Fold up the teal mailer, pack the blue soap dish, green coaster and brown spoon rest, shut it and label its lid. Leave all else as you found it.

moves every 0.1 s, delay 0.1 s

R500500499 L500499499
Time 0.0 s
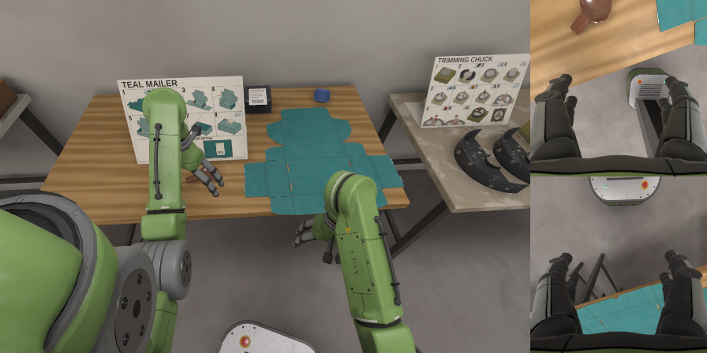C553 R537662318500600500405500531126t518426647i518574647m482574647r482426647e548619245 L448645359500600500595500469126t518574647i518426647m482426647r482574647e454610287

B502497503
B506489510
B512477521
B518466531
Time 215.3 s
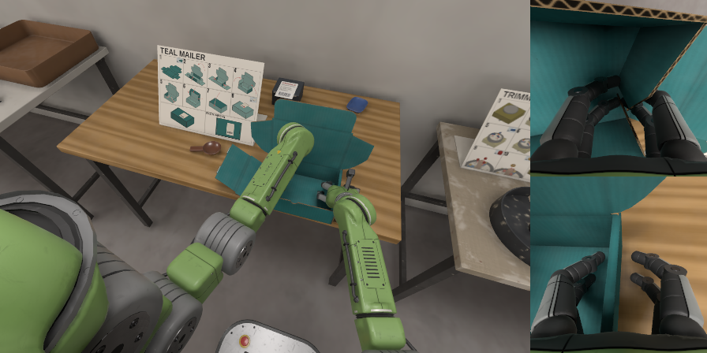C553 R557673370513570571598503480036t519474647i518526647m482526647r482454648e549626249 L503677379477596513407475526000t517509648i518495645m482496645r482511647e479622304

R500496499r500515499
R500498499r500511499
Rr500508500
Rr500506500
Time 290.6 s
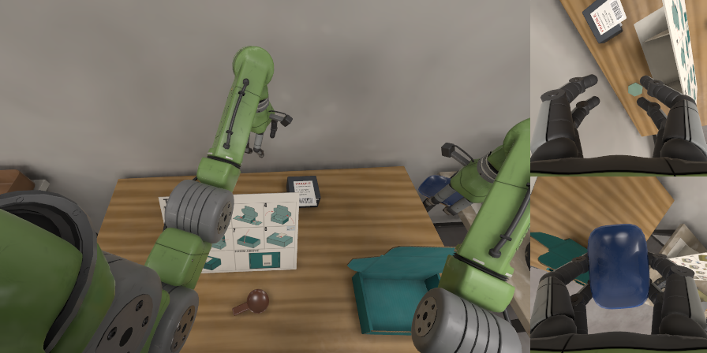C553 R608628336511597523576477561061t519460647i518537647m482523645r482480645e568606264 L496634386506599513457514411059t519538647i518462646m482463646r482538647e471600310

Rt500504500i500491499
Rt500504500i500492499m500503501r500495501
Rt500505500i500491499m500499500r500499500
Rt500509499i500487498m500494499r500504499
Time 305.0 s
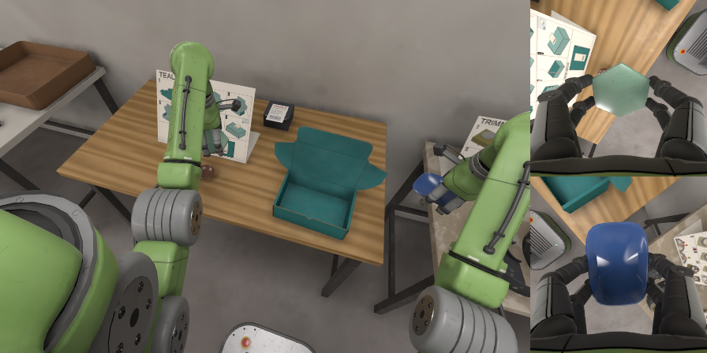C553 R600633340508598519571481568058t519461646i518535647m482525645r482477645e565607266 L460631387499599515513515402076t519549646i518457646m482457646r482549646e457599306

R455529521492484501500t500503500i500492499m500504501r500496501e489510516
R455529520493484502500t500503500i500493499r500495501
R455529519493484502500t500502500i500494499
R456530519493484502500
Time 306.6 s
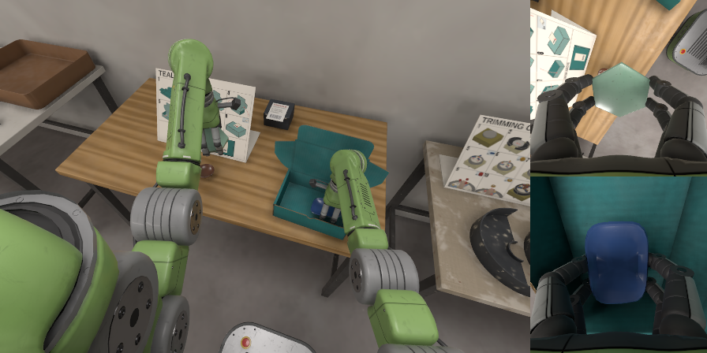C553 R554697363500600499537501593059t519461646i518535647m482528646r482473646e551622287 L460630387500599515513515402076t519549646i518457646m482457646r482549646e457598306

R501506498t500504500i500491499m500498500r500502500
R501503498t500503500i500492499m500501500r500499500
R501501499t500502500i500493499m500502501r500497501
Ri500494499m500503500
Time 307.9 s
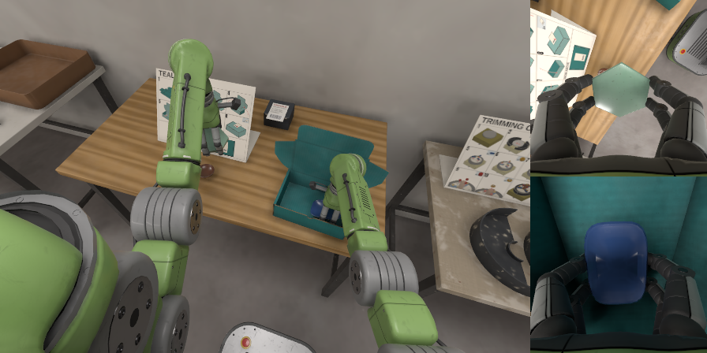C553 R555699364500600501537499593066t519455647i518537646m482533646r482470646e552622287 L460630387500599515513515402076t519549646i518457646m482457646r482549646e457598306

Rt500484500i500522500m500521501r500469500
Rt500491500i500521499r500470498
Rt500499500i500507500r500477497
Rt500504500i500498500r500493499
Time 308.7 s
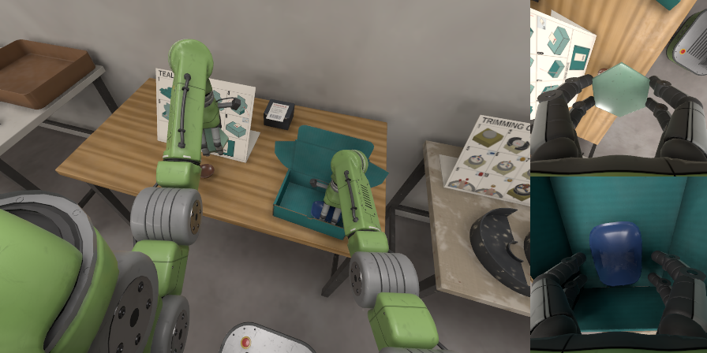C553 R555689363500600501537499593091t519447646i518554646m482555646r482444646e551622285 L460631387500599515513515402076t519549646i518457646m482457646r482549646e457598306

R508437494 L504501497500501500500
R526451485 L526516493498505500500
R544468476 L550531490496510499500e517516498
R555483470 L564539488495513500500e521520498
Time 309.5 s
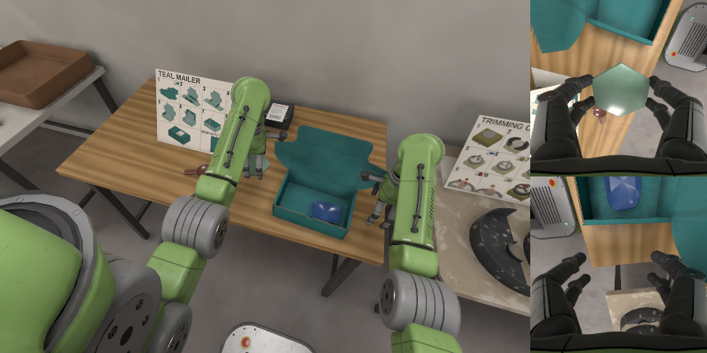C553 R588665345500600501537499593091t519447647i518553646m482553646r482446647e563619273 L497655380502600505486505401076t519549646i518457646m482457646r482549646e470607306

R554494469 L562540487497514501500
R535496480 L563540488498514501500
R513499491 L559541488498513501500
L537543492499508500500
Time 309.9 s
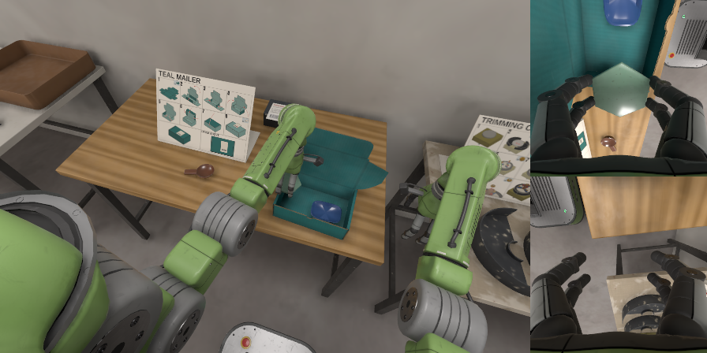C553 R603664337499600500537500593091t519447647i518553646m482553646r482446647e568618270 L523673375499600500466499406076t519549646i518457646m482457646r482549646e483610310

L513546497
L499549499501501498500
L497547500
L497535500
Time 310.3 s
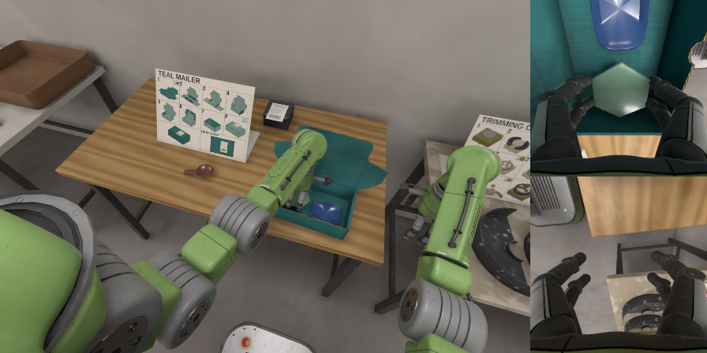C553 R604663337500600500537500593091t519447647i518553646m482553646r482446647e568618270 L527693374499600499463499407076t519549646i518457646m482457646r482549646e486616311

L498521500
L499508500
L499502500
hold
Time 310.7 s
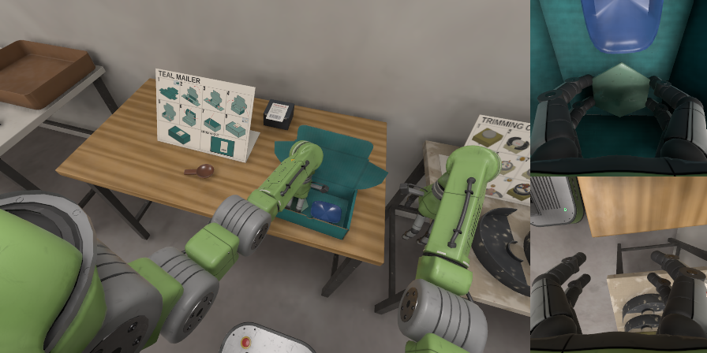C553 R603664337500600500537500593091t519447647i518553646m482553646r482446647e568618270 L527699375500600500463500407076t519549646i518457646m482457646r482549646e486618311

hold
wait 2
R499500500
R499500501
hold
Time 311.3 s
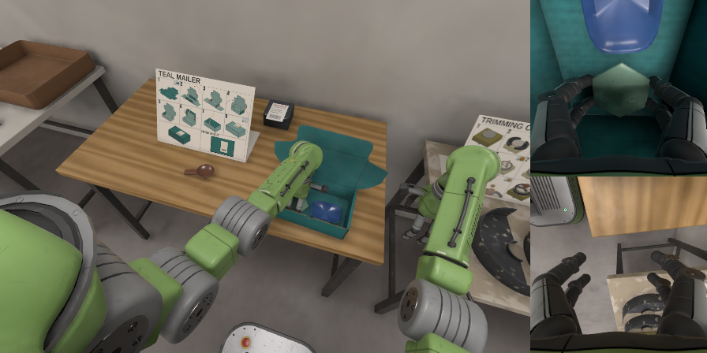C553 R603664337500600500537500593091t519447647i518553646m482553646r482446647e568618271 L527699375500600500463500407076t519549646i518457646m482458646r482549646e486618312

hold
hold
L498501499t500488500i500518498m500517498r500480499
Lt500501500i500501500m500501500r500500501
Li500499500m500499500r500501500
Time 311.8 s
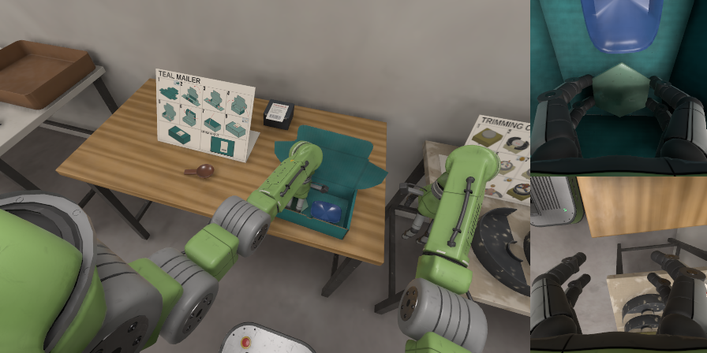C553 R603664338500600500537500593091t519447647i518553646m482553646r482446647e568618271 L527699375500600500463501407078t519550647i518457646m482457646r482550646e485618311

Lt500501500i500499500m500499500r500501500
Lt500501500i500498500m500498500r500501500
Lt500502500i500497500m500497500r500501500
Lt500507500i500487500m500487500r500507500
Li500485500m500485500r500508500
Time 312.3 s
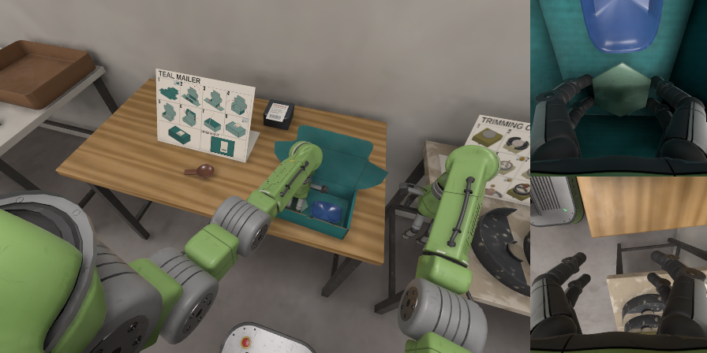C553 R603664338500600500537500593091t519447647i518553646m482553646r482446647e568618271 L527699375500600500463500407083t519553646i518455646m482455646r482553646e486618312

Lt500502500i500485500m500485500
Li500490500m500490500r500500501
Lm500494500r500497501
Lt500499500r500496501
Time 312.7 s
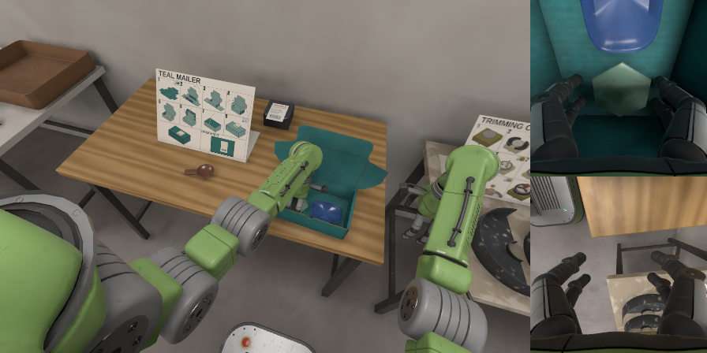C553 R603664338500600500537500593091t519447647i518553646m482553646r482446647e568618271 L527699375500600500463500407102t519557647i518439646m482439646r482560646e486618312

L499490499i500501500m500501500r500495500
L499473499i500502500m500503500r500494500
L500458500i500505500m500506500r500498500
L499453499i500505500
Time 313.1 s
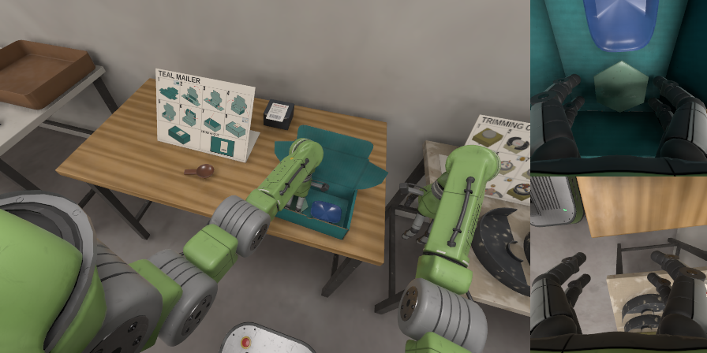C553 R603664337500600500537500593091t519447647i518553646m482553646r482446647e568618270 L527692374500600500463500407101t519556646i518439646m482439646r482555646e485615310

L499453499r500501500
L499453500r500501500
L484465506500497500500t500504500i500497500m500497500r500505500
L456485518500493500500
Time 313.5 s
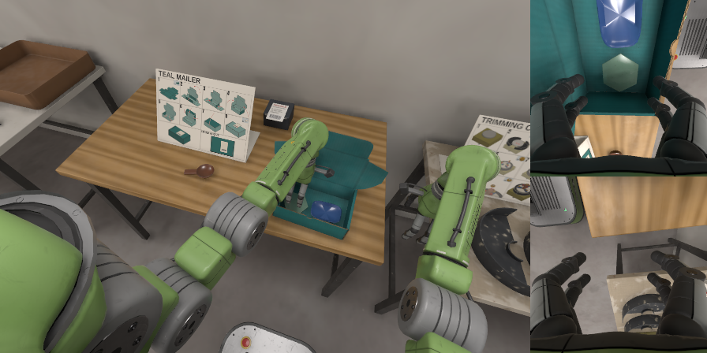C553 R603664338500600500537500593091t519447647i518553646m482553646r482446647e568618271 L526673375501600501464501407097t519556647i518443646m482443646r482556646e483609309

L435502525500491500500
L428505529500490500500
L428506529501490500500
L428506528501490500500
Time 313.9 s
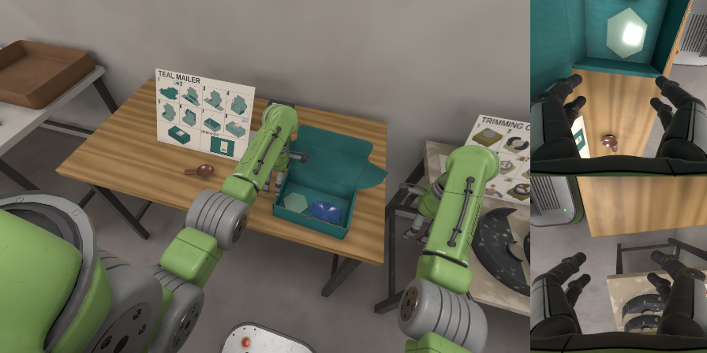C553 R604664337500600500537500593091t519447647i518553646m482553646r482446647e568618271 L501673385501600501476501403104t519560647i518440646m482440646r482560647e471610313

L429506527501490500500
L430505528502490501500
L429505528502490501500
L430505528502490501500
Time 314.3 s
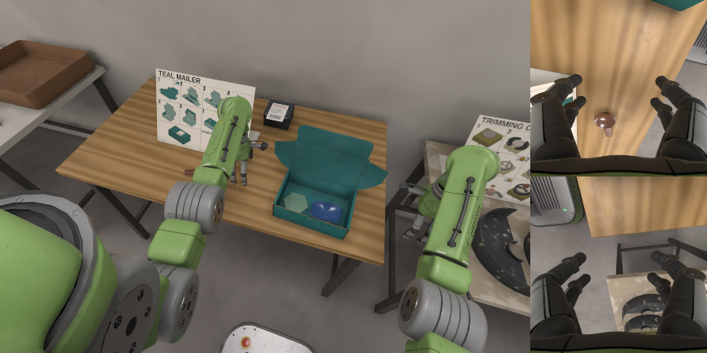C553 R604664337500600500537500593091t519447647i518553646m482553646r482446647e568618271 L470676398501600502491502400104t519560647i518440646m482440646r482560647e460609320

L429505528502490501500
L429506528503490501500
L445504521503493501500
L473501510502497501500
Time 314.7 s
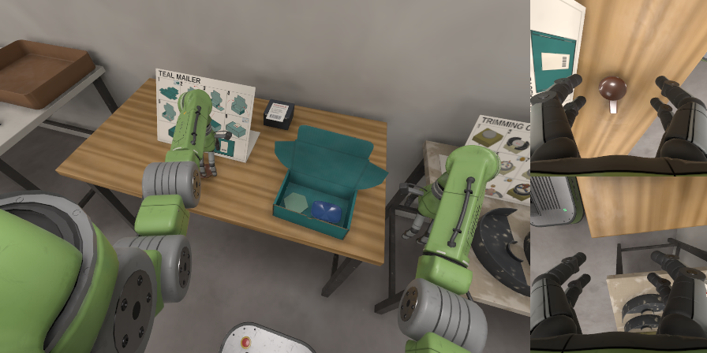C553 R604664337500600500537500593091t519447647i518553646m482553646r482446647e569618270 L441679409501600504505504400104t519560647i518440646m482440646r482560647e448604331

hold
hold
hold
hold
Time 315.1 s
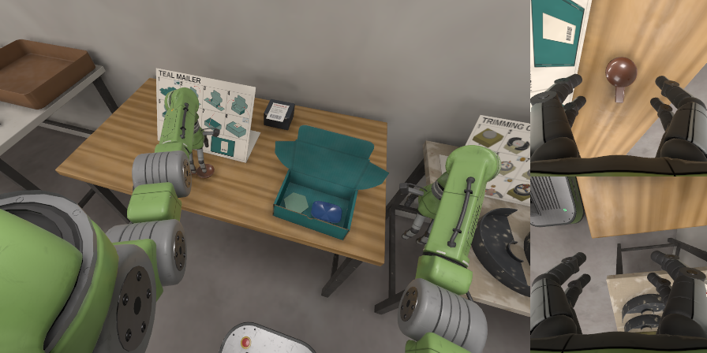C553 R604664337500600500537500593091t519447647i518553646m482553646r482446647e569618270 L437679411500600505506505400104t519560647i518440646m482440646r482560647e447604332

hold
L501498499
hold
hold
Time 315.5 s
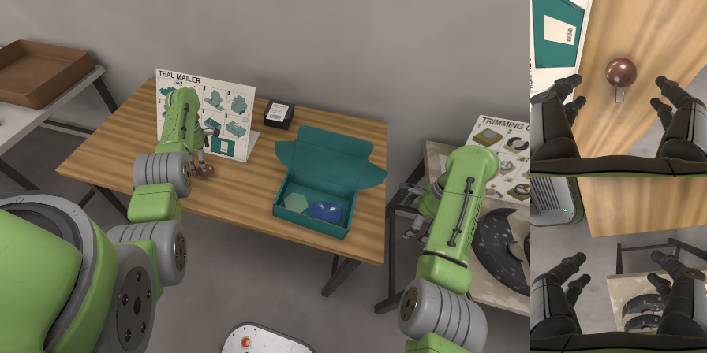C553 R604664337500600500537500593091t519447647i518553646m482553646r482446647e569618270 L438679411500600505506505400104t519560647i518440646m482440646r482560647e447604331

hold
L502514498t500493500i500506500m500506500r500495500
L502530498499501500500
L501538498i500506500m500506500r500495500
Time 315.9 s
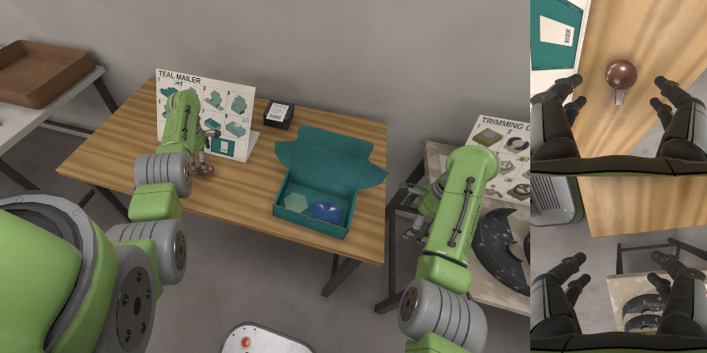C553 R604664337500600500537500593091t519447647i518553646m482553646r482446647e569618271 L438685411500600504506504400094t519555647i518444646m482444646r482556647e447605333

L501535499499502500500t500500501i500503501m500503501
L501529498t500497501i500508501m500509501r500491501
L500520499t500499500i500501500m500501500r500498500
L500510498i500505500m500505500r500495500e500501503
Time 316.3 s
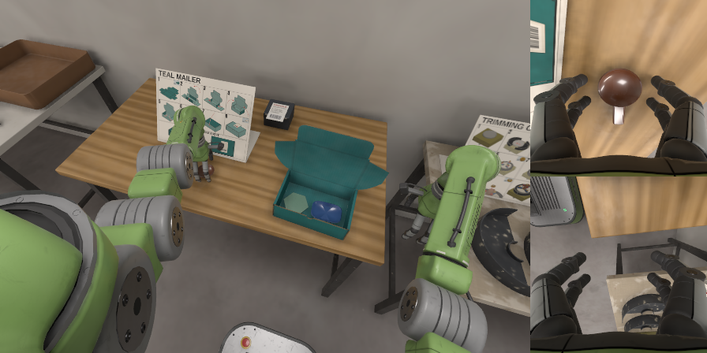C553 R604664337500600500537500593091t519447647i518553646m482553646r482446647e569618270 L438698411500600503504503400086t519552647i518450647m482451647r482550647e447603338

Lt500501499i500497499m500496499r500503499
Li500497500m500497500
Lt500498500i500502500m500502500r500497500
Lt500492500i500510500m500510500r500490500
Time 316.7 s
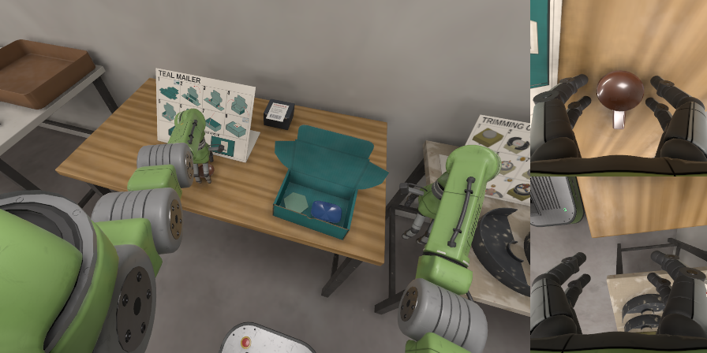C553 R604663337500600500537500593091t519447647i518553646m482553646r482446647e569618270 L438698411500600503504503400088t519552646i518448647m482449647r482552646e447604338

Lt500487500i500512500m500512500r500487500
Lt500489500i500512500m500512500r500488500
Lt500493500i500512500m500512500r500488500
Lt500496500i500512500m500512500r500488500
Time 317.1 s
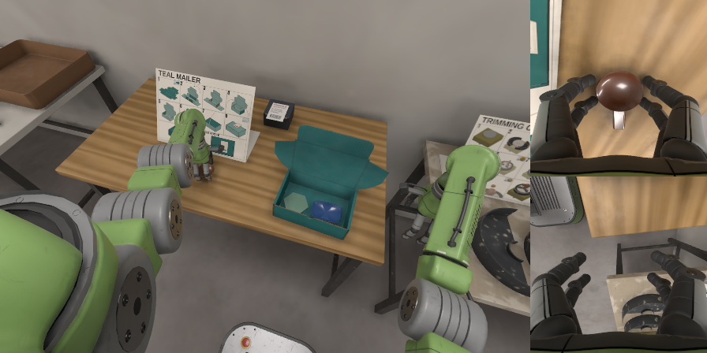C553 R604663337500600500537500593091t519447647i518553646m482553646r482446647e569618270 L438698411500600503504503400061t519539647i518463647m482462647r482538646e447605338

Lt500493500i500505500m500499500r500501500
Lt500493500i500501500m500501500r500499500
Lt500497500i500507499m500507499r500492499
Lt500495499i500514497m500516497r500485498
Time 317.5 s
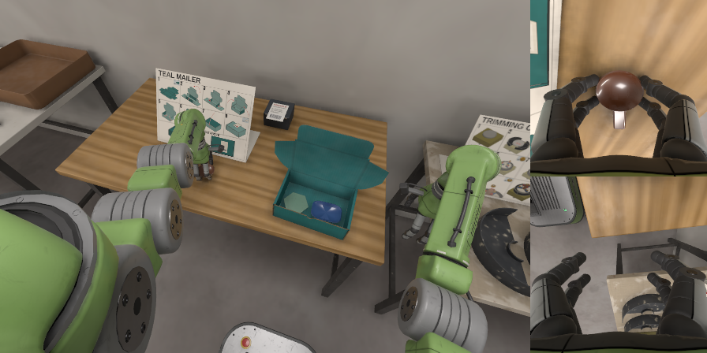C553 R604663337500600500537500593091t519447647i518553646m482553646r482446647e569618270 L438698411500600503504503400055t519536647i518465647m482463647r482538647e447605338

Lt500492498i500519496m500520496r500482497
Lt500491498i500517496m500517496
Li500515497
Li500512497m500513497
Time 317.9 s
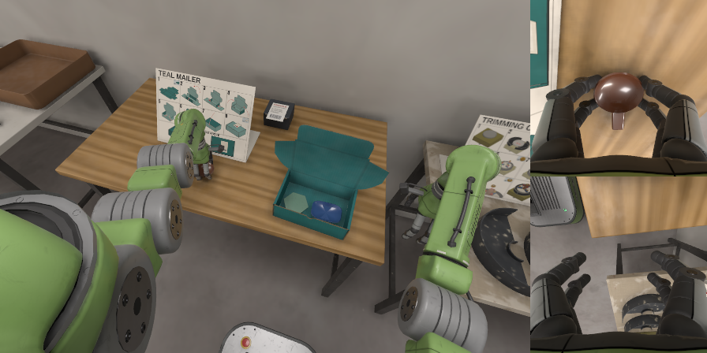C553 R604663337500600500537500593091t519447647i518553646m482553646r482446647e569618270 L438698411500600503504503400035t519529645i518478644m482476644r482526645e447605338

Lt500490498i500511498m500512498r500488497
Lt500491499r500491498
Lt500494500i500505500m500506500r500495500
Lt500499501i500499501m500501501r500501501
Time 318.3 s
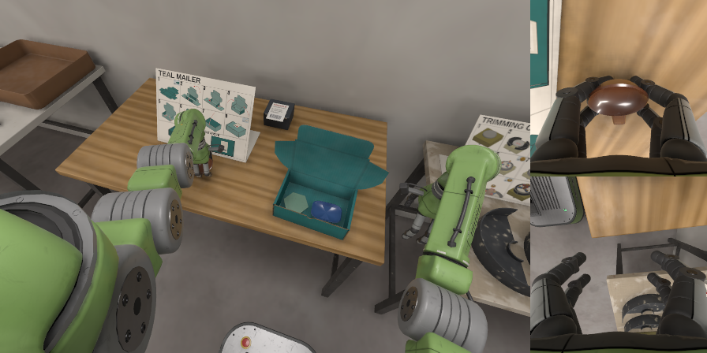C553 R604663337500600500537500593091t519447647i518553646m482553646r482446647e569618270 L438698411500600503504503400020t519522645i518486643m482483644r482517644e447605338

Lt500502501i500496502m500498502r500504502
Lt500501500i500499500m500499500r500501500
Lt500499499i500502499m500501499r500498499
Lt500499499i500502499m500501499r500499499
Lt500501499i500500499m500500499r500500499
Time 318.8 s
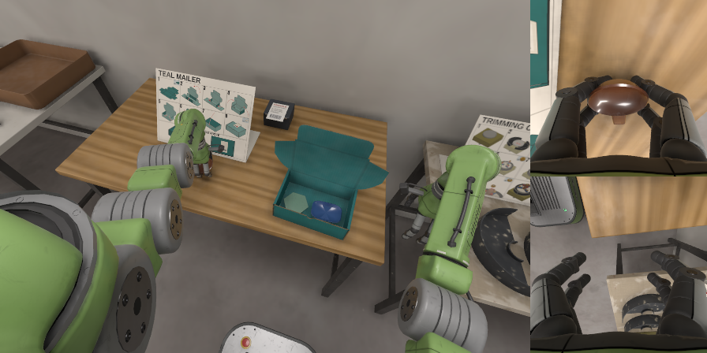C553 R604663337500600500537500593091t519447647i518553646m482553646r482446647e569618270 L438698411500600503504503400023t519523645i518485644m482481644r482519644e447605338

Lt500502500i500498500m500498500r500502500
Lt500503500i500497500m500497500r500503500
Lt500509501i500486502m500488501r500511502
Lt500515502i500479503m500482502r500518502
